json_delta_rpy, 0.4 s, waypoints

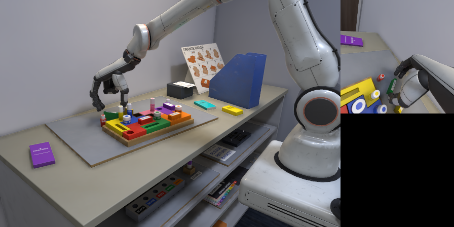R 724 122 819, 0 0 -100, 94 35 0, 66, tips 21 23 177, 34 109 178, 9 110 178, -14 57 94, -30 55 84. Base. Camera 13 748 1158, 53 -76 -36, -81 -58 3

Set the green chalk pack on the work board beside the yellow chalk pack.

{"arm": {"position": {"x": 0.8, "y": -0.3, "z": -22.1}, "thumb": {"thumb_x": 0.1, "thumb_y": 0.4, "thumb_z": 0.5}, "ring": {"ring_x": 0.2, "ring_y": -0.2, "ring_z": -0.2}, "little": {"little_x": 0.3, "little_y": -0.4, "little_z": -0.5}}, "base": {"forward": -0.2, "left": 0.3, "turn_left": 0.0}}
